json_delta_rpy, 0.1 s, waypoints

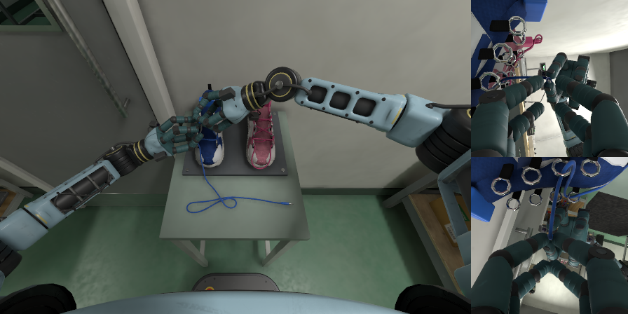R 520 88 1000, 10 85 -52, -96 -5 -27, 1, tips 18 -8 131, 19 10 132, -19 6 130, -19 -6 130. L 505 111 971, 30 -92 27, -10 25 96, 12, tips 19 14 131, 19 -14 131, -19 -14 131, -19 14 132. Base. Head 0 55. Camera 141 1 1371, 56 0 -83, 0 -100 0

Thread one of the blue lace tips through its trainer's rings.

{"right": {"position": {"x": -0.2, "y": -0.6, "z": 1.0}, "rotation": {"roll": 0.1, "pitch": -0.4, "yaw": -0.4}, "grip": 0.00, "thumb": {"thumb_x": 0.0, "thumb_y": 8.1, "thumb_z": -3.8}, "index": {"index_x": 0.0, "index_y": -12.2, "index_z": -5.7}, "middle": {"middle_x": 0.0, "middle_y": -7.5, "middle_z": -3.6}, "ring": {"ring_x": 0.0, "ring_y": 7.8, "ring_z": -3.7}}, "left": {"position": {"x": -0.3, "y": 8.3, "z": -4.8}, "rotation": {"roll": 0.4, "pitch": 0.4, "yaw": 0.2}, "thumb": {"thumb_x": 0.0, "thumb_y": 0.7, "thumb_z": 0.1}, "index": {"index_x": 0.0, "index_y": -0.6, "index_z": -0.1}, "middle": {"middle_x": 0.0, "middle_y": -0.1, "middle_z": 0.0}, "ring": {"ring_x": 0.0, "ring_y": 0.1, "ring_z": 0.0}}, "base": {"forward": 0.2, "left": -0.1, "turn_left": 0.0}, "head": {"pan": -0.1, "tilt": -0.2}}
